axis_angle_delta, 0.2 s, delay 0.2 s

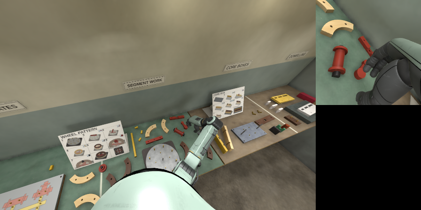R 550 -370 111, 5 -10 -99, 93 38 1, 46, tips 20 23 149, 31 88 150, 8 88 149, -14 49 80. Base. Head -9 45. Camera 111 -12 876, 70 -11 -71, -15 -99 0

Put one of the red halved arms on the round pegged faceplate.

position: 0.0 0.0 0.0; gripper: 4.6; thumb: 0.0 0.0 0.0; index: 0.0 -0.1 0.0; middle: 0.0 -0.1 0.0; ring: 0.0 0.0 -0.1
base: 7.1 -0.3 -5.2
